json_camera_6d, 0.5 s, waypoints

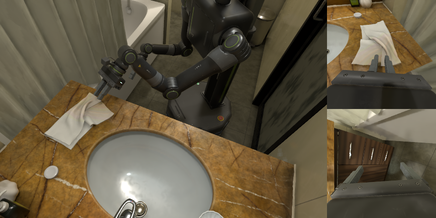R -209 -207 1314, -47 88 5, -9 -10 99, 110. L -275 -59 858, -61 77 16, -67 -62 41, 18. Camera 1527, 4 -58 -81
{"right": {"position": [-0.209, -0.207, 1.314], "rotation": [-0.876, -0.466, -0.126, -0.087, -0.105, 0.991], "gripper": 0.110}, "left": {"position": [-0.275, -0.059, 0.858], "rotation": [-0.414, -0.147, -0.898, -0.672, -0.616, 0.411], "gripper": 0.018}}

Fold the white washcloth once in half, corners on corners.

{"right": {"position": [-0.209, -0.207, 1.314], "rotation": [-0.875, -0.466, -0.127, -0.088, -0.105, 0.991], "gripper": 0.110}, "left": {"position": [-0.281, -0.040, 0.884], "rotation": [-0.414, -0.155, -0.897, -0.661, -0.626, 0.413], "gripper": 0.018}}
